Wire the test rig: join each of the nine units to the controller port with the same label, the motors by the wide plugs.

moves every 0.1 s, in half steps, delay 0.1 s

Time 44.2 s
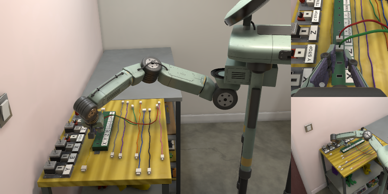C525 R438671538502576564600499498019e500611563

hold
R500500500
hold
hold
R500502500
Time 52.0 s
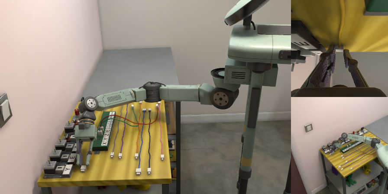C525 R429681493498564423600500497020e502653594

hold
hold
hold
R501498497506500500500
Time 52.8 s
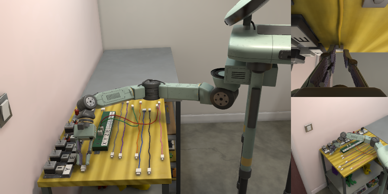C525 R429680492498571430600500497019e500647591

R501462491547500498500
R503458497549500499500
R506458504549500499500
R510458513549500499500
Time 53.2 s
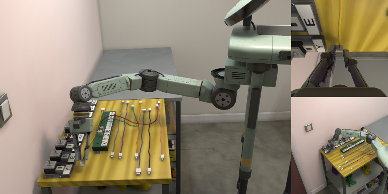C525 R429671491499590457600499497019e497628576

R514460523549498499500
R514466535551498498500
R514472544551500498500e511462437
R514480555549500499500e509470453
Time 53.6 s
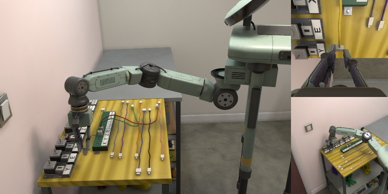C525 R432663496500600493600500497019e498616559

R514488566549500499500e508476466
R514496570551500498500
R513500573549500497500
R513510573547498498500
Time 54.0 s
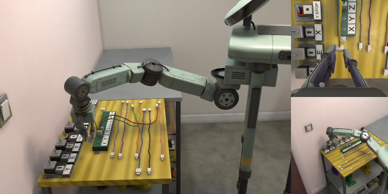C525 R435659509501595530600500497019e500610552

R512522571542498498500
R511534558533500497500e499504507
R508540546523500499500
R507540532514500498500
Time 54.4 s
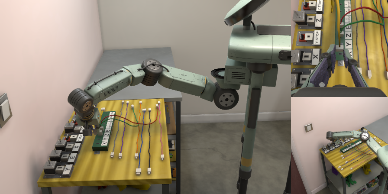C525 R437663524502581558600500498019e500610552

R504536520508500499500
R501526508
R501514502
R500508500
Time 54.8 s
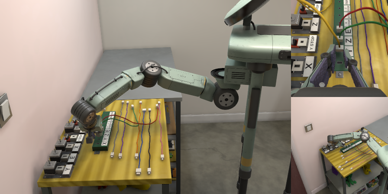C525 R438671529502577564600500498019e499613555

hold
hold
hold
hold
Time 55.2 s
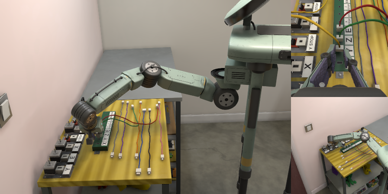C525 R438672529502577564600500498019e499613555

hold
R500502500501500502500
R501506502
R501508502
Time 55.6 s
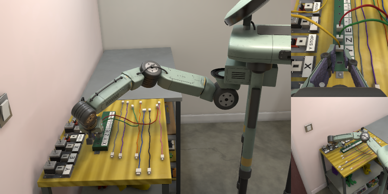C525 R438672529501577564600500498019e499613555

R501508502
R500508500
R500510500501500502500
R500508500
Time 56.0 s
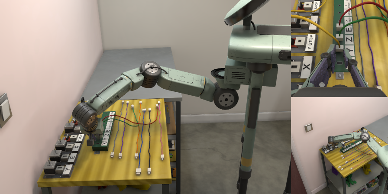C525 R438674529501577564600500498019e498614555

R501508502500500500500
R501508502
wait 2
R501510502
R499514503
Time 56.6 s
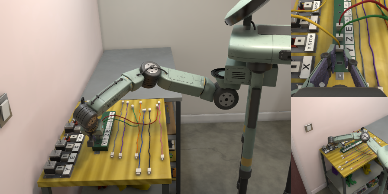C525 R438674529500576565600502498019e498614555

R500518504495500498500
R500520504491500499500
R499520503487500501500
R499518503488500498500
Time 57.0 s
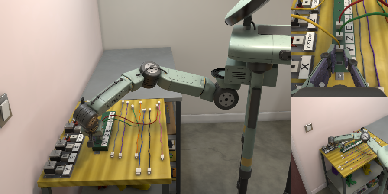C525 R438675529500578563600501498019e498615557

R499520503491500499500
hold
hold
R499514503
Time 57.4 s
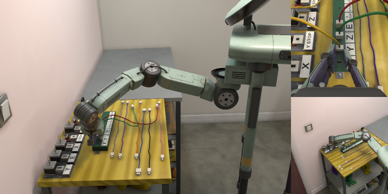C525 R438675529500580560600502498019e498615559

R499508503e502494506
R501502502
R500496500
hold
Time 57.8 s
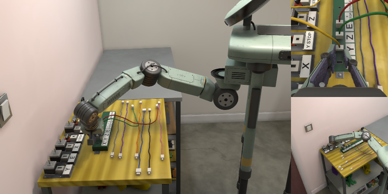C525 R438675529500581559600502498019e499613559

R500496500499500498500
hold
R500496500
R500500500500500500500
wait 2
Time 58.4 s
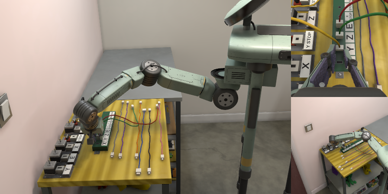C525 R438675529501581558600501498019e499613559

hold
R500500500500500500510
R500500500500500500508
hold
hold
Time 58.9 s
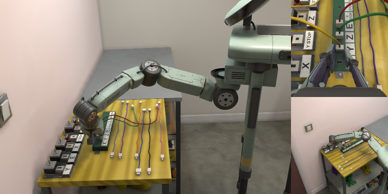C525 R438675529501581558600501498026e499614559

hold
hold
R501490493
R503476486
R508458477494500500500
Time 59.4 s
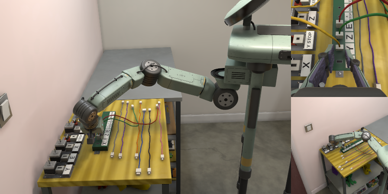C525 R438674528501581558600501498027e499613559

R516442472486500502500
R527430465475500502500e517458521
R535430460465500499500e521456535
R546448455457500500500e522464558
